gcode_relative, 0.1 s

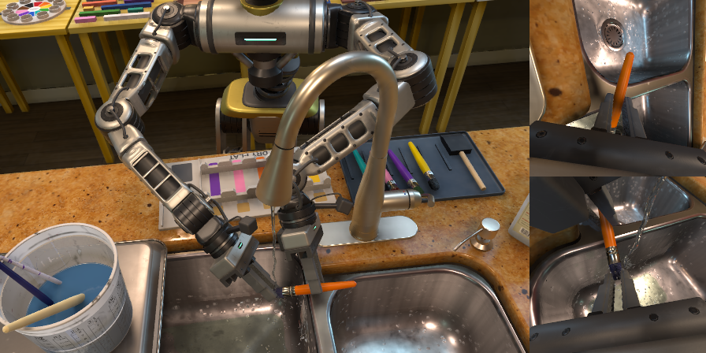R 612 50 880, 36 69 -62, 92 -17 35, 12. L 613 136 914, 54 28 -79, 84 -21 50, 16. Base. Camera 1045 102 1626, -70 -8 -71, -8 100 -4

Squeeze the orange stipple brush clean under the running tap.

T1 G91 G1 X0.0 Y0.0 Z0.0 A0.0 B0.0 C0.0 S23.8
T2 G91 G1 X0.0 Y0.0 Z0.0 A0.0 B0.0 C0.0 S0.0
